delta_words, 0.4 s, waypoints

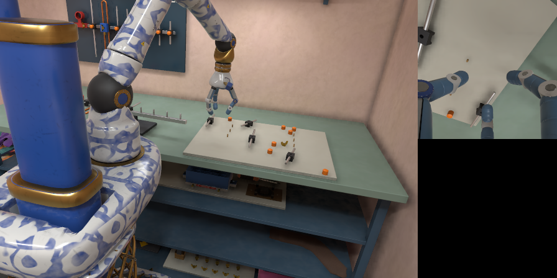R 57 374 1103, -3 100 -1, -96 -3 26, 60, tips 0 -38 146, 33 19 147, -33 19 147. Base. Camera 500, 2 41 91, 100 -6 0

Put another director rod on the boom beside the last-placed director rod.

R right 139 down 55 near 30 ccw 1 tipright 1 open 1t500500500i500500500m499500500 B500500500
